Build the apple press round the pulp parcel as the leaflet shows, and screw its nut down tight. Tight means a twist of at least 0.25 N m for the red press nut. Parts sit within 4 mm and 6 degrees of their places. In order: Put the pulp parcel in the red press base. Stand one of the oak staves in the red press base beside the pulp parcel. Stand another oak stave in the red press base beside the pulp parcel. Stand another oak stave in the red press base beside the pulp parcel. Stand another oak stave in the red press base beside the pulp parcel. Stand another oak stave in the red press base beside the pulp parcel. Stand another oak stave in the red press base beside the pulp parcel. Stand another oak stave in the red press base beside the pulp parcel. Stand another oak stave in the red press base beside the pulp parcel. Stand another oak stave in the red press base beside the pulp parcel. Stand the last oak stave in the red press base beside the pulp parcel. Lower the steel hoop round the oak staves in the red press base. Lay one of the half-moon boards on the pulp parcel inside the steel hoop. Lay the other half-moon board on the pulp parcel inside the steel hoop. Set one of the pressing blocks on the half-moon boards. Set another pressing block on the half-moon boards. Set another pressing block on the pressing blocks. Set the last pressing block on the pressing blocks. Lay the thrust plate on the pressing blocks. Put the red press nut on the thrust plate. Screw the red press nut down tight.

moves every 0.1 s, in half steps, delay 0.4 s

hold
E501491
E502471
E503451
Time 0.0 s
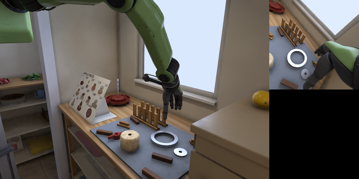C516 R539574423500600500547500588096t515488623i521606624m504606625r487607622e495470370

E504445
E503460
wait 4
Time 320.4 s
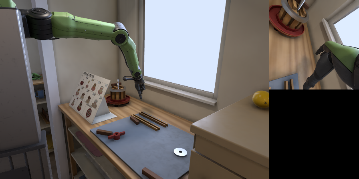C516 R514597547524597496504503600071t515488623i515605624m506544574r490541566e481495481

R480518432507466519500
R471526426507468519500
R461532417503472518500
R454536413497474515500
R454536409490480512500
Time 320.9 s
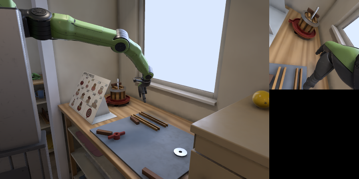C516 R515599534506600499475502597071t515488623i515605624m506544574r490541566e484504471

R457530414483486509500
R472516446
R488504480494498503500
hold
R500500500
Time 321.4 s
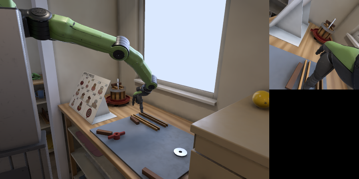C516 R505608513491600499452496588071t515488623i515605624m506544574r490541566e484511461

hold
hold
hold
hold
hold
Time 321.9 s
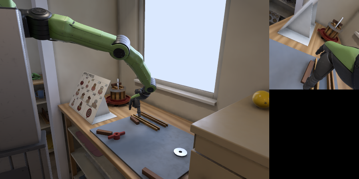C516 R501610506489599494450500586071t515488623i515605624m506544574r490541566e485510459

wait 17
R498526502506502489500
R499550504512504478500
R496554503512504476500
R498542500511502480500t500502501i500499501
R498532500508502486500
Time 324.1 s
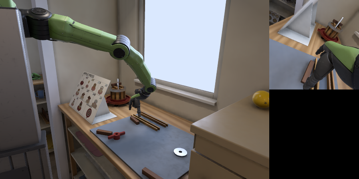C516 R501611506489599494450500586071t515488623i515605624m506544574r490541566e485510459

R498526500506502489500
R498516500
hold
hold
Rt500505501i500496501
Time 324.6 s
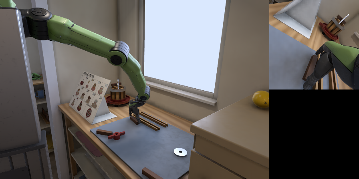C516 R502622506506600503452500588070t515489624i515604624m506544574r490541566e483516453

Rt500506501i500489501
Ri500494501
Rt500501500i500499500
Rt500507503i500496502m500500499r500500499
Rt500512503i500488502m500500497r500500497
Rt500515503i501484502
